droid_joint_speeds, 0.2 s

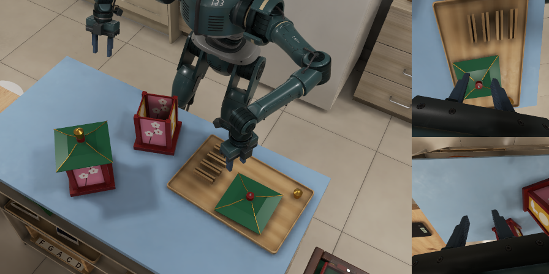R joints 99 75 -88 134 -95 82 -135, 386 -261 207, 33 9 -94, -25 97 0, 46. L joints 109 57 -113 80 -78 84 -91, 515 390 169, 0 -1 -100, -93 36 0, 43. Torso joints 374. Base. Camera 1278 724 1355, -53 -31 -79, -54 84 3

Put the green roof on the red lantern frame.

[0.00, 0.01, 0.00, 0.00, 0.00, 0.00, -0.01, 0.58, -0.16, 0.02, 0.00, -0.58, -0.02, -0.01, 0.02, 0.61, 0.000, 0.000, 0.000, 0.00]
